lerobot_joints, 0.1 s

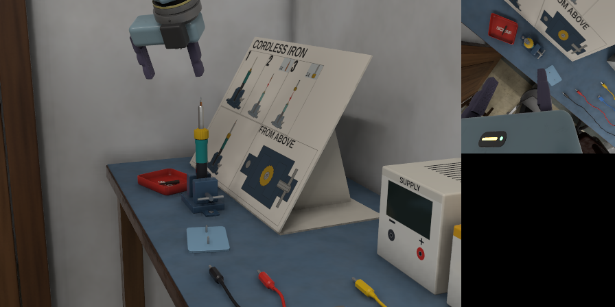R joints -69 32 -36 100 31 37 125, 486 409 245, 32 32 -89, 81 -57 9, 72. Torso joints 513. Camera 258 -509 359, 29 92 -26, 95 -30 0
{"j1.pos": -69.0, "j2.pos": 32.3, "j3.pos": -36.4, "j4.pos": 99.6, "j5.pos": 31.2, "j6.pos": 36.7, "j7.pos": 125.1, "grip.pos": 100, "t1.pos": 512.6}

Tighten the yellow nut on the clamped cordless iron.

{"j1.pos": -68.6, "j2.pos": 29.3, "j3.pos": -34.4, "j4.pos": 103.6, "j5.pos": 33.4, "j6.pos": 31.0, "j7.pos": 121.4, "grip.pos": 100, "t1.pos": 512.5}
